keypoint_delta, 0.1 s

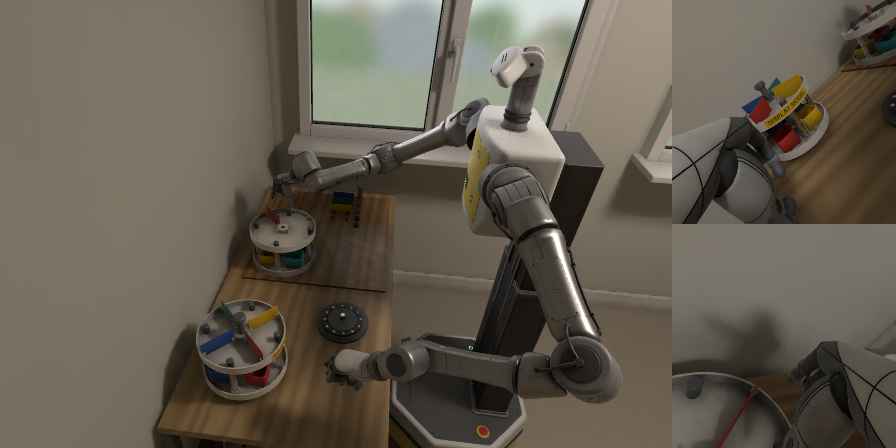R -184 932 1389, -11 99 -6, -63 -2 78, 72, tips 9 -10 133, 16 111 135, 7 47 80, -11 44 71. L 36 982 670, -20 98 8, 90 21 -38, 12, tips 16 -31 122, 18 -72 124, 7 -47 80, -11 -43 71. Base. Camera 1129, 1 59 80, 100 -2 0

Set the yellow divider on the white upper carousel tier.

R536514537515498499493501492t500499500i500503499m500500500r500500500 L500500501496498500504500497t500501500i500500500m500499500r500500500 B500500500
